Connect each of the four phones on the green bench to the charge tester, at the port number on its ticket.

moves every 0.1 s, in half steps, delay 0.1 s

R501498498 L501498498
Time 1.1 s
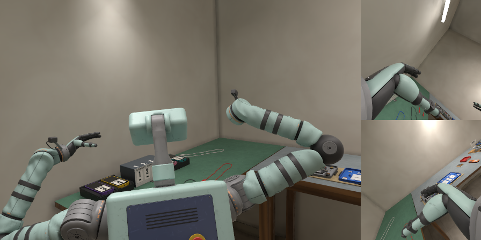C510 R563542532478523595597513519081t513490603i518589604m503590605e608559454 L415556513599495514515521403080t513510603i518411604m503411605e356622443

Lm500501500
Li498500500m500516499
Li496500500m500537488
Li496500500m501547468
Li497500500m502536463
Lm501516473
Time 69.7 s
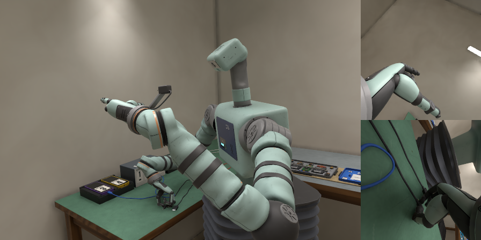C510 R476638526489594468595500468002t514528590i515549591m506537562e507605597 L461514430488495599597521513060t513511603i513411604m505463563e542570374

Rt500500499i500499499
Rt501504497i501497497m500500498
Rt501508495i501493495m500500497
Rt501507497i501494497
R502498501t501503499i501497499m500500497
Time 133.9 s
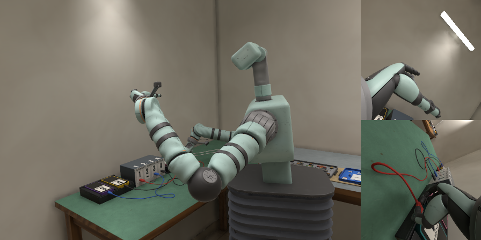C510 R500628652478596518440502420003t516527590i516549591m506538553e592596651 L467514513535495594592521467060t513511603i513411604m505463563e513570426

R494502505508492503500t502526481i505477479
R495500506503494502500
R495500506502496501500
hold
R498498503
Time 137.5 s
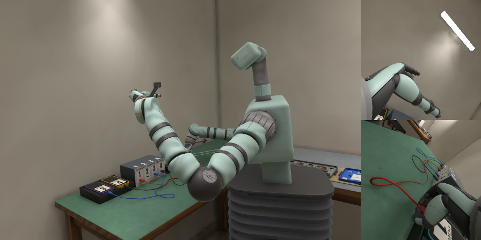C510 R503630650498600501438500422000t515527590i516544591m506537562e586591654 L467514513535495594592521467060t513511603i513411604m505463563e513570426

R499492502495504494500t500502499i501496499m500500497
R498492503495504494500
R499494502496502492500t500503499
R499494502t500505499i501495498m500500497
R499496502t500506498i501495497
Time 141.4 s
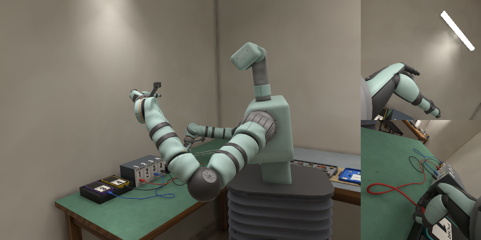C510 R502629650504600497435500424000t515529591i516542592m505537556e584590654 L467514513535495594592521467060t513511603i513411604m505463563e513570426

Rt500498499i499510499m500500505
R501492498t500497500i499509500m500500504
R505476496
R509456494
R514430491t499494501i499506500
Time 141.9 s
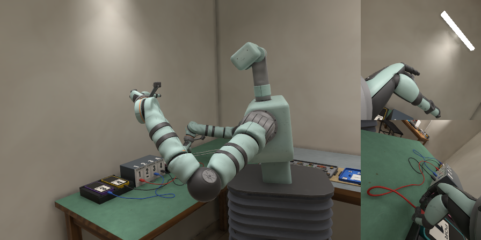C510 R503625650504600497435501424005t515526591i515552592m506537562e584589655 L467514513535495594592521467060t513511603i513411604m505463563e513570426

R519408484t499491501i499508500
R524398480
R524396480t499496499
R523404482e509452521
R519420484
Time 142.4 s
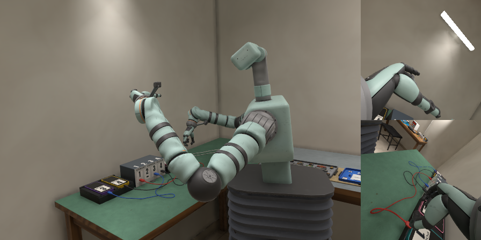C510 R508600645504600498435501424018t514518591i514560592m506537562e589577663 L467514513535495594592521467060t513511603i513411604m505463563e513570426

R515438489
R510454493
R508470496
R505482496
hold
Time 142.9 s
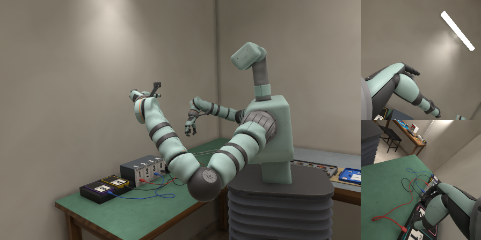C510 R511588643504600497435501424018t514518590i514560592m506537562e590568666 L467514513535495594592521467060t513511603i513411604m505463563e513570426

hold
R503498500
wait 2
B500500496
B500500489
B500500480
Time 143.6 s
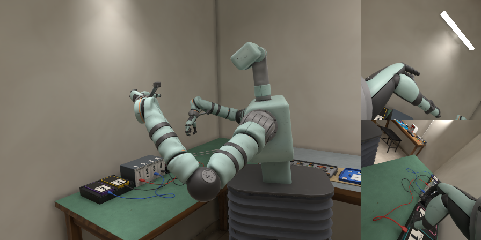C510 R512587643504600497434500424018t514518590i514560592m506537562e591567666 L467514514536495593592521466060t513511603i513411604m505463563e513570426

B500500472
B500500465
B500500458
B500500451
B500500445
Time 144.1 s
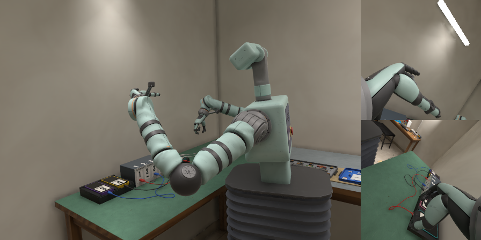C510 R527587653504600496425500434018t514518590i514560592m506537562e606567665 L465514530547495588587521454060t513511603i513411604m505463563e501570436

B500500439
B500500434
B500500430
B500500426
B500500422
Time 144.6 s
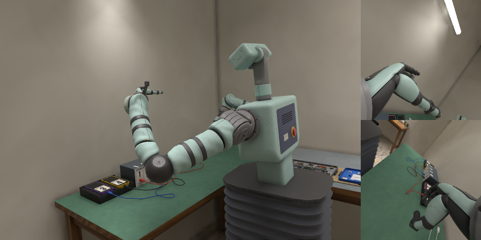C510 R559587665503600496411500454018t514518590i514560592m506537562e638567658 L469514561568495573573521434060t513511603i513411604m505463563e480570460

B499500420
B499500419
B500501419
B500501419
B500500420
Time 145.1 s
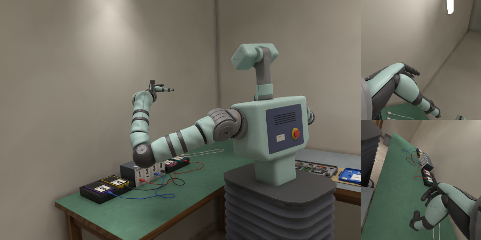C510 R601587668501600495401500484018t514518590i514560592m506537562e673567637 L484514597587495549549521415060t513511603i513411604m505463563e464570497

B500500422
B500500425
B500500428
B500500432
B500500437
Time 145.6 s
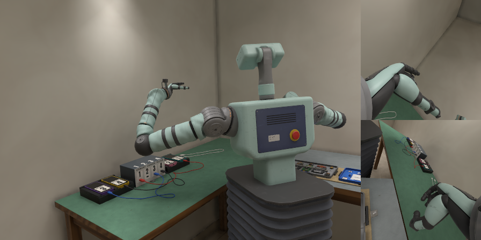C510 R640587660500600495401500513018t514518590i514560592m506537562e701567608 L507514625597495522522521405060t513511603i513411604m505463563e459570536

B500500442
B500500449
B500500456
B500500462
B500500469
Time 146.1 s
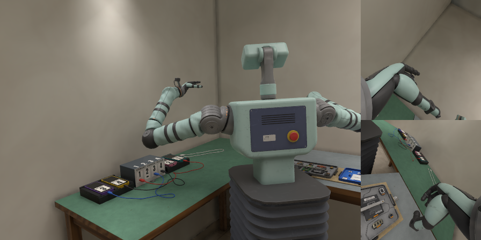C510 R664587647499600495405500532018t514518590i514560592m506537562e714567583 L527514640600495502503521402060t513511603i513411604m505463563e463570563

B500500477
B500500486
B500500494
hold
hold
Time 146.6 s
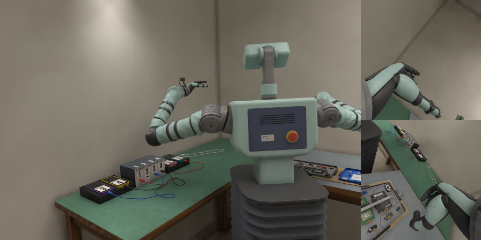C510 R671587642498600495408500538018t514518590i514560592m506537562e718567574 L534514644600495496497521402060t513511603i513411604m505463563e465570573

R500500497 L500500497
R501514498e510488497 L500514500e499514502
R500532500e518486496 L500532503e495530504
R500544500e516500499 L500546503498500499500e494542505
R500548500500500500500e513512499 L499550502e493548503
R500548497e510516500 L500548497e494548501
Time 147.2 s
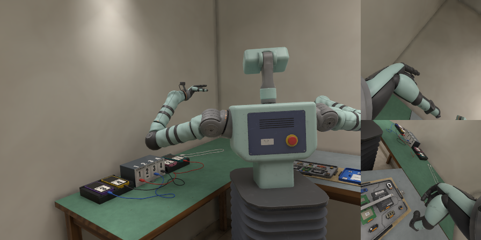C510 R671595643499600495408501538018t514518590i514560592m506537562e720566573 L534521645600495496497520402060t513511603i513411604m505463563e464576573

R501540496e507516500 L500538493e495544504
R501526496e507512500 L500526490502500501500e493534507
R501510496e506504502 L500510490e491520509
Re503496500 Le495506506
R500494497 L499494494
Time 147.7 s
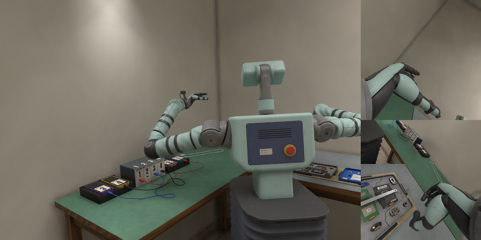C510 R671605643499600495408501538018t514518590i514560592m506537562e723569572 L534531644600495496497520402060t513511603i513411604m505463563e462586574

hold
hold
hold
L492520514499498509500t500495501i500505501
L482544529496496519500t500491500i500510499
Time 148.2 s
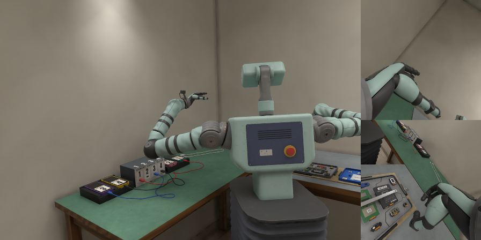C510 R671604642498600495408501538018t514518590i514560592m506537562e723568572 L534531644600495496497520402060t513511603i513411604m505463563e462586574

L472562539494492533500t500488495i500513493
L466572547490490545500t500487488i500514486
L466574547489488549500t500488487i500510488
L469572547488488551500t500489491i500509494
L473568545487488552500t501489496i501510499
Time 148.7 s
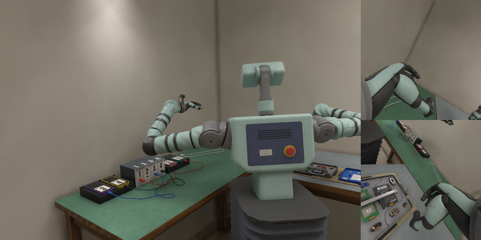C510 R671604643498600495408501538018t514518590i514560592m506537562e723568572 L527549655596527502499513401033t513493595i513431593m505463563e460581573

L474564543487488552500t501490499i501505500
L475562541489488553500t501496500i501505500
L476560540490486552500t500499500i500504500
L478560538490486552500
L479560539489488553500t500499500
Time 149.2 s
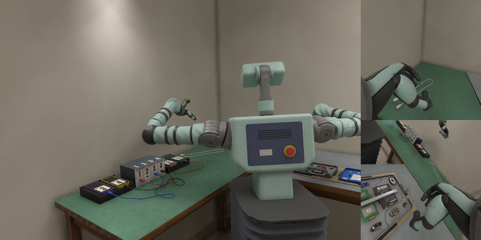C510 R671604643499600495408501538018t514518590i514560592m506537562e723568572 L519569668571570506506502400017t514482591i514440592m505463563e461568579

L478560541488488551500t500500499i500501499
L480560542488488551500t500496498i501505498m500500499
L482564542490488552500t500498500i500500499
L481566543490488552500t500498500i500502500
L480570545490488552500i499498501m500500501
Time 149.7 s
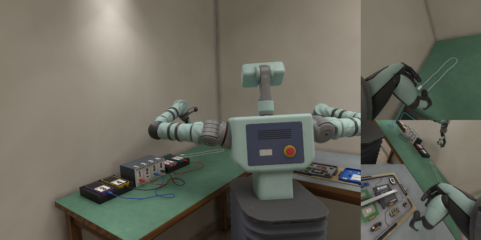C510 R671604643499600495408501538018t514518590i514560592m506537562e723568572 L511588680529596502517497402013t514480590i515445591m505463562e468566592

L479574546490488552500
L479582549490488552500i500498500
L479586549491488550500i500499500
L482582542492492541500
L487572532495494531500
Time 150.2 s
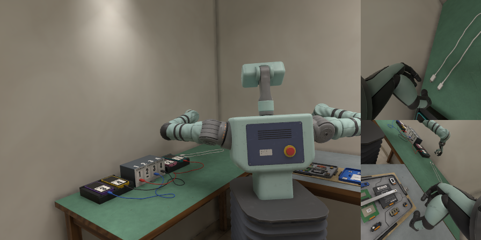C510 R671604643499600495408501538018t514518590i514560592m506537562e723568572 L502610693482598492530497405013t514479590i514442591m505463563e482572608

L490558520497496518500
L496544509
L499530504
L500516500
L501506498
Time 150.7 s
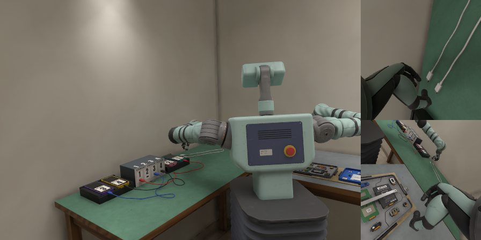C510 R671604643498600495408500538018t514518590i514560592m506537562e723568572 L499625699468594487534499406013t514479590i514442591m505463563e490579613

hold
hold
hold
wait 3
L501494496
hold
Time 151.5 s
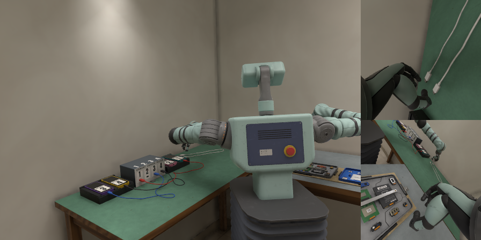C510 R671604643498600495408501538018t514518590i514560592m506537562e723568572 L499626699468594488533499406013t514479590i514442591m505463563e490579613

hold
hold
L498518496508498503500
L498538496515494506500
L498542496515492506500
L498540496512494504500
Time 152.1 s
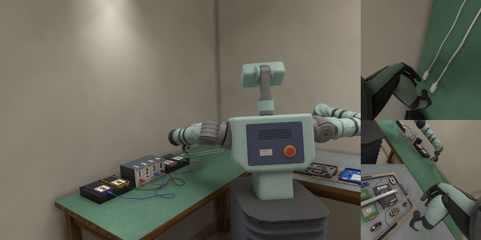C510 R671604643498600495408500538018t514518590i514560592m506537562e723568572 L499630699466594492535505407013t514479590i514442591m505463563e490582612

L500530497
L500520497t500498500i500503500
L500510497t501495500i501505500
hold
Li501505500
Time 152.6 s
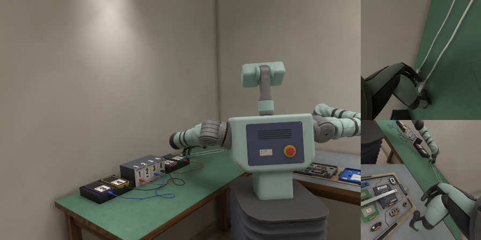C510 R671604643498600495408500538018t514518590i514560592m506537562e723568572 L499637699465593496538511408011t514478590i514444592m505463563e491586612

Li500505500
Li500505500
Lt500498501i500505500
Lt501497501i500501500
Lt501499500i501502499m500500499
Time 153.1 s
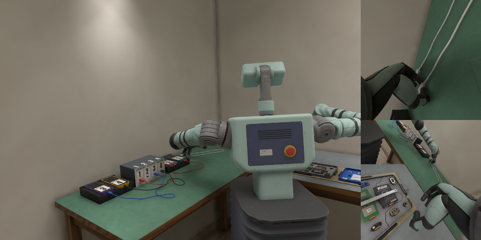C510 R671604643498600495408500538018t514518590i514560592m506537562e723568572 L499638699465594496538511408004t514474590i515451592m505463563e491586612

Lt501496498i501505497m500500498
Lt502492496i502509495m500500497
Li501509495
L500496497t502490495i502510494m500500497
L505478494t502486493i503514491
